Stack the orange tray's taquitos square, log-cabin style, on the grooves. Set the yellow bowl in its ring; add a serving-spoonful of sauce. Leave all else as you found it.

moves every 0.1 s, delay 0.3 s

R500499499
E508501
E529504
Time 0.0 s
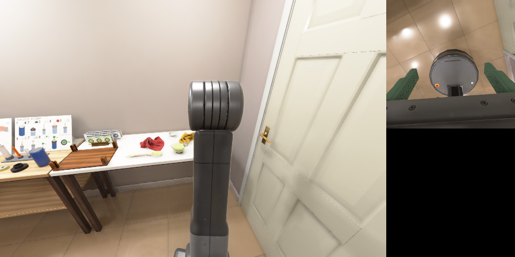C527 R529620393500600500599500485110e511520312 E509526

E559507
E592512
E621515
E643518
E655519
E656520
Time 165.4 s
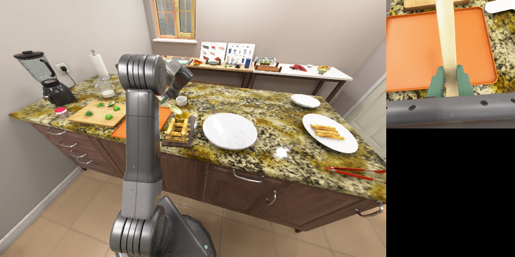C543 R452606430431570516523500597019e472531335 E458542

R515486495504500517500
R515487495504500515500
R514489495504500513500
R511491496503500511500
R508493496502500509500
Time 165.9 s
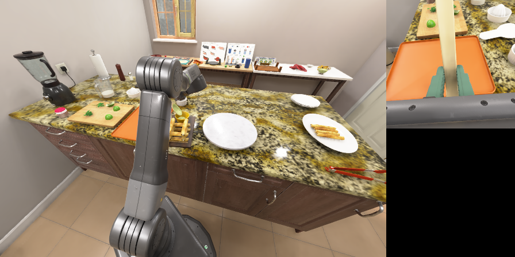C543 R459598429412543521523500597019e482534336 E458542

R506494497501499506500
R504496497501499504500
hold
R500499499500500501500
hold
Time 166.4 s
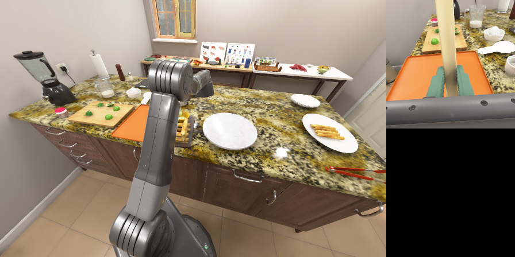C543 R464595427406527522522500597019e487536337 E458542

hold
hold
hold
hold
hold
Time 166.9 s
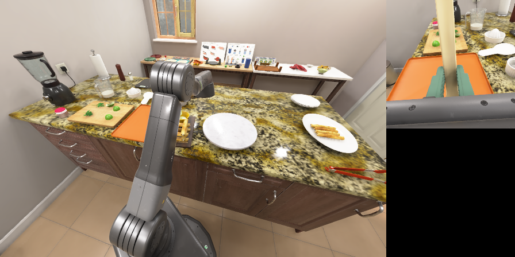C543 R465595427406526521522500598019e487536337 E458542

hold
hold
hold
hold
hold
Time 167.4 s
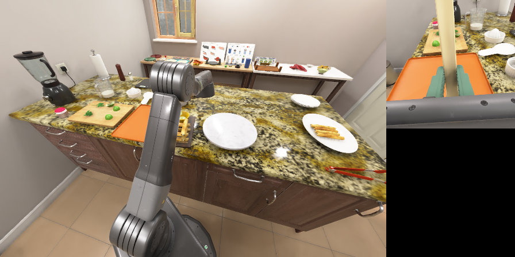C543 R465595427406526521522500598019e487536337 E458542

hold
hold
hold
hold
hold
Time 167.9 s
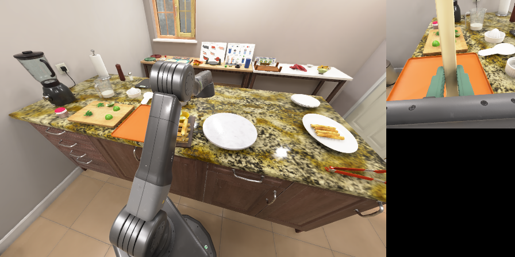C543 R465595427406526521522500598019e487536337 E458542

hold
hold
hold
hold
hold
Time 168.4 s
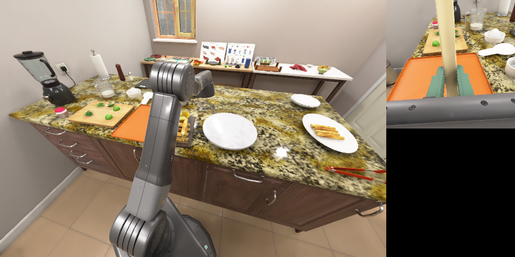C543 R465595427406526521522500598019e487536337 E458542

R500499497
hold
hold
R499499499
hold
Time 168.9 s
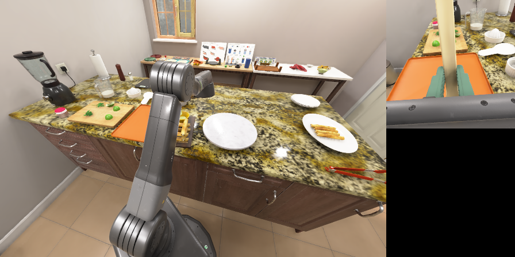C543 R465595427406526521522500598019e487536336 E458542

hold
hold
hold
hold
hold
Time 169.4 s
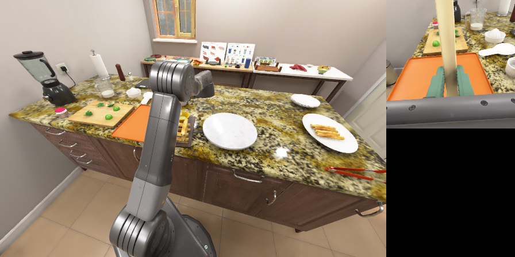C543 R465594427406526521522500598019e487536337 E458542

hold
R495502500499500495500
R490506501498500490500
R483510502496500482500
R479514504495500477500
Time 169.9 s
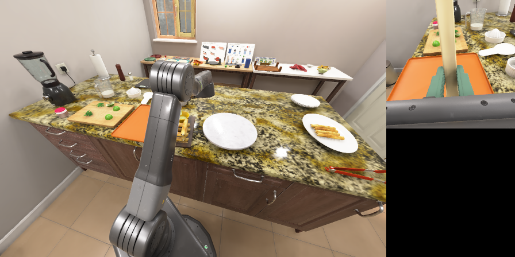C543 R465595427406526521522500598019e487535336 E458542

R476515504494500474500
R477516504494501473500
R480515504494501472500
R485516503494500472500
R492518501493500473500
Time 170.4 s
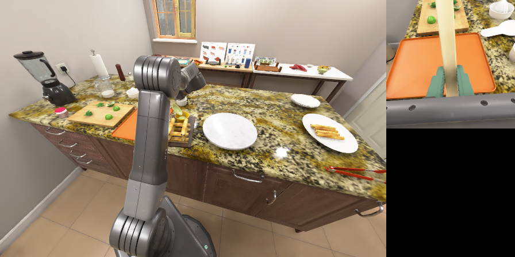C543 R455602429422560517522500598019e473531334 E458542

R499519499493500473500
R502519498494500473500
R503517497495500475500
R503513497496500480500
R503508498497500485500
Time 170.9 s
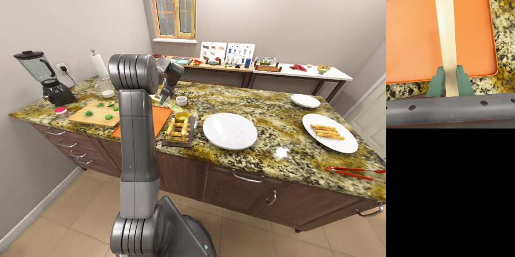C543 R450611430461592509522500597019e460532336 E458542

R501504499498500492500
hold
R500499498
hold
hold
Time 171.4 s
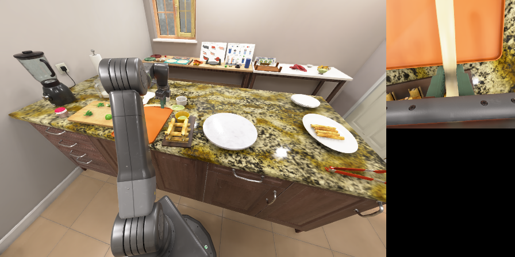C543 R451617430488599503523500597019e454535339 E458542

hold
hold
hold
hold
hold
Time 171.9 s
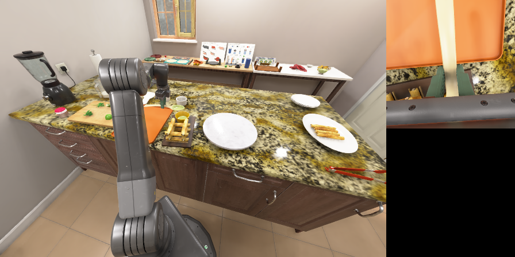C543 R451617430488599503523500597019e454534338 E458542

hold
hold
hold
hold
hold
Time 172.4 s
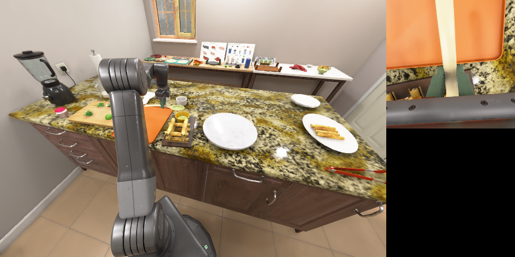C543 R451617430488599503523500597019e454534338 E458542

hold
hold
hold
hold
hold
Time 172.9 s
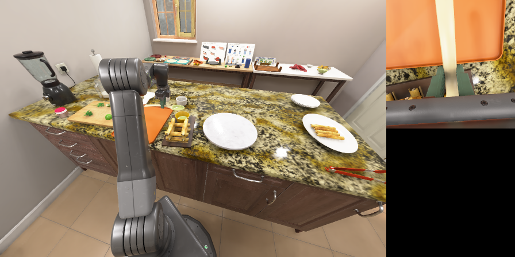C543 R451617430488599503523500597019e454534338 E458542

hold
hold
hold
hold
hold
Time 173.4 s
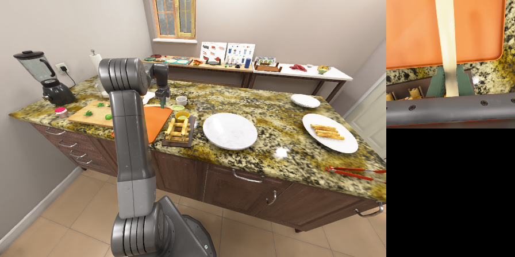C543 R451617430488599503523500597019e454534338 E458542

R501498496500502500500
R501498493500505500500
R501497490500507500500
R501498489500508500500
R501497487500510500500
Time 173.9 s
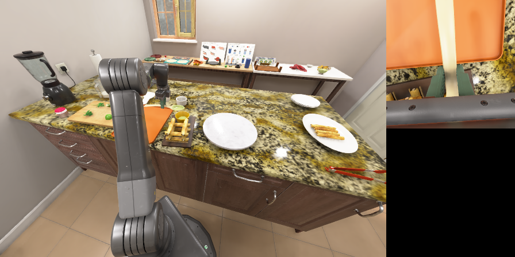C543 R451617429488599503525500597019e454533337 E458542

R501496484500512500500
R502495480500515499500
R502495477500517499500
R502495475499518500500
R503495474499519500500
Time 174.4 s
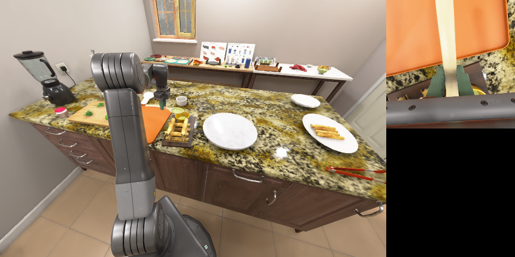C543 R452616423488599505542500591019e455528330 E458542

R503495475500520500500
R503495474500521500500
R503494474499521500500
R503494474499520500500
R503495474500520500500
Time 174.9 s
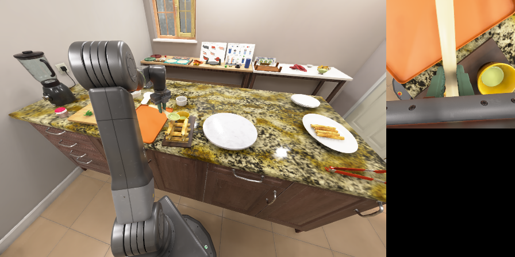C542 R453613411491599509571500570019e456521318 E458542

R503495473500520499500
R502495473500520499500
R502495474499520500500
R503495474499520500500
R504495474499520500500
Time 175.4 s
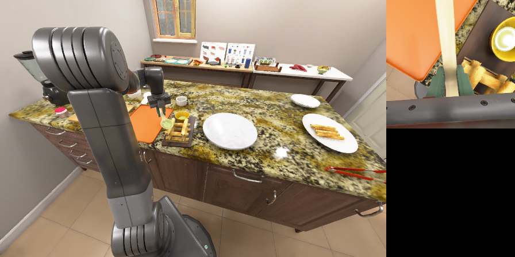C542 R455611397496599511592500539019e457515305 E458542

R503495475500519500500
R502495477500518500500
R502496479500516500500
R502496482499514500500
R501497485499511500500
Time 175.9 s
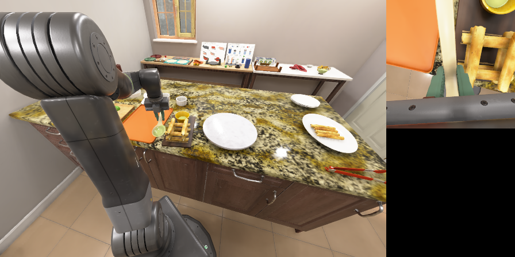C542 R457609385499599511600500504019e458512293 E458542

R501498488500508500500
R501499491500507500500
R501498493500506500500
R500499495
hold
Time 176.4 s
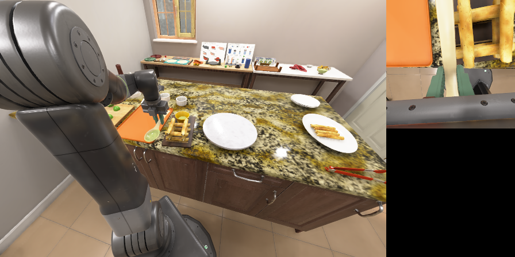C542 R458608377501599511598500482019e460510286 E458542

hold
hold
hold
hold
R500499500
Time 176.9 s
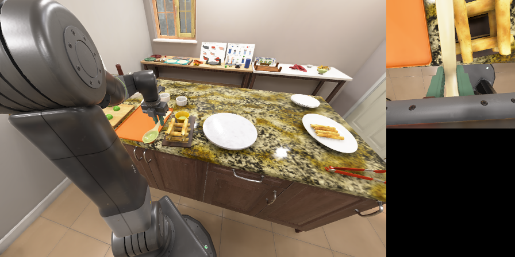C542 R458607375502599510598500478019e460510285 E458542

hold
hold
hold
B499499500
B497498500
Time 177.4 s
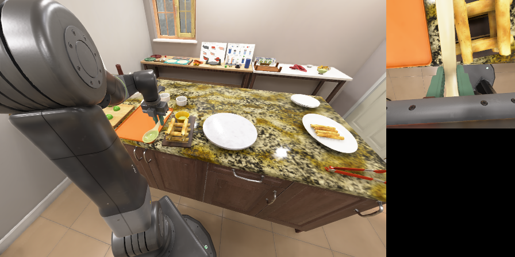C542 R458607375502599510598500478019e460510286 E458542

B493496500
B489493500
B486490500
B482488500
B479485500
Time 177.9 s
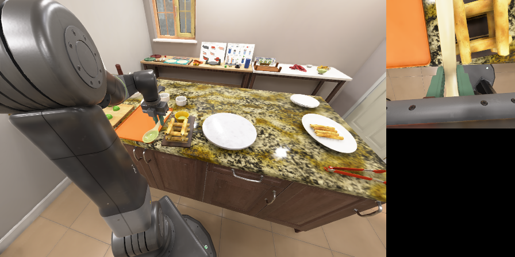C542 R458607375502599510598500478019e461510285 E458542

B475483500
B472481500
B468479499
B465477499
B463475500
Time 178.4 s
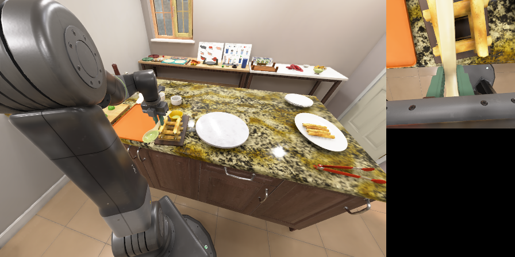C542 R458607375502599510598500478019e462510285 E458542

B460473500
R500500500 B457471500
B454469499
B451467500
B449465500
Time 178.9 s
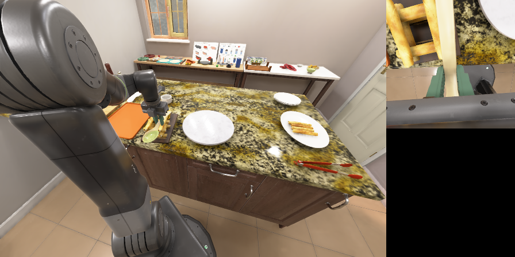C542 R458607375502599510598500478019e463510285 E458542

B447464500
B445463499
B443462499
B442461499
B441460500
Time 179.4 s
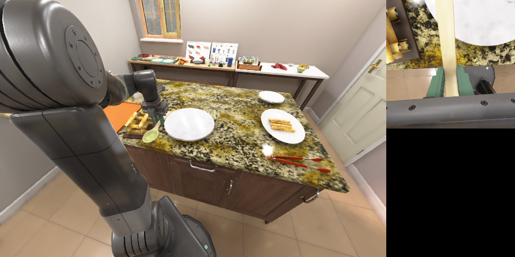C542 R458607376502599510598500478019e463510285 E458542

B439458500
B438458500
B437457499
B436457499
B436457499
